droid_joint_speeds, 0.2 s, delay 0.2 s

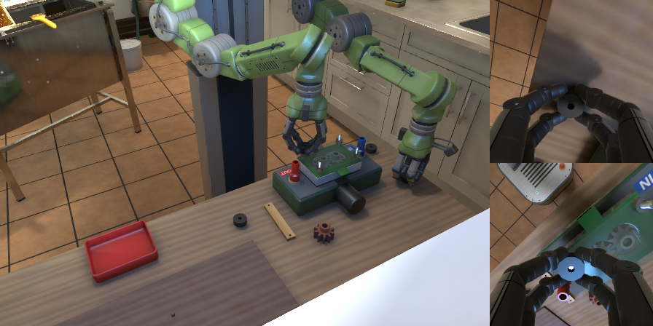R joints -21 -19 74 59 118 151 88, 453 -53 992, 0 0 -100, 63 77 0, 7, tips 19 -11 146, 18 12 146, -18 11 145, -18 -13 145. L joints 1 7 59 22 34 -106 143, 575 203 878, 0 0 -100, 33 -94 0, 8, tips 19 11 145, 18 -13 146, -18 -12 145, -18 11 145. Torso joints 794. Base. Camera 1087 -517 1548, -71 34 -61, 45 89 -3

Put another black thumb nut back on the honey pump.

[-0.01, 0.07, -0.25, 0.28, -0.16, 0.16, 1.88, 1.00, 0.000, 0.000, 0.000, 0.000, 0.000, 0.000, 0.000, 0.000, 0.000, 0.000, 0.000, 0.000, 0.00, 0.00, 0.00, 0.00, 0.00, 0.00, 0.00, 1.00, 0.000, 0.000, 0.000, 0.000, 0.000, 0.000, 0.000, 0.000, 0.000, 0.000, 0.000, 0.000, -0.001, 0.000, 0.000, 0.00]
